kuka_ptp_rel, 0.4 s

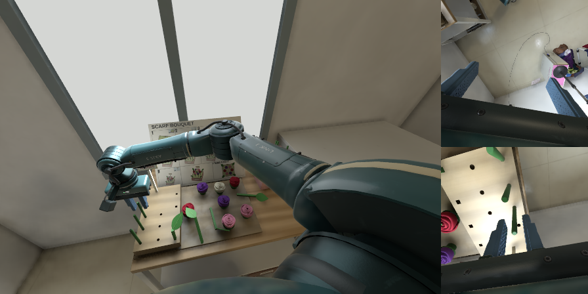R joints 80 8 -94 70 -98 81 -93, 508 -2 112, 0 0 -100, 41 91 0, 26. L joints 122 87 -89 133 115 -112 79, 268 337 359, 0 -1 -100, -48 88 -1, 110. Torso joints 412. Base. Head -36 37. Camera 100 -50 594, 65 -46 -60, -58 -81 0

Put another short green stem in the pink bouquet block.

R: PTP_REL {A1 -0.15, A2 0.00, A3 0.24, A4 -0.40, A5 0.37, A6 0.03, A7 -0.50}
R: GRIP(0.0)
